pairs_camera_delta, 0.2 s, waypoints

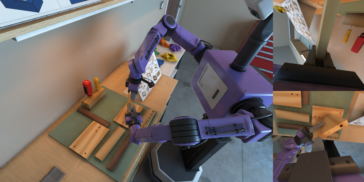R -19 33 812, -10 71 70, 20 -67 71, 0. L -36 94 908, -18 -70 69, -98 6 -19, 20. Base. Camera 874, 9 -71 -70

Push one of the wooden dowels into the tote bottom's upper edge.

R: position x=-4 y=+1 z=+0 rotation rx=+0.1 ry=+0.4 rz=-0.3 grip=+10 | L: position x=-3 y=+2 z=+1 grip=-19 | base forward=+0 left=+0 turn_left=+0.0
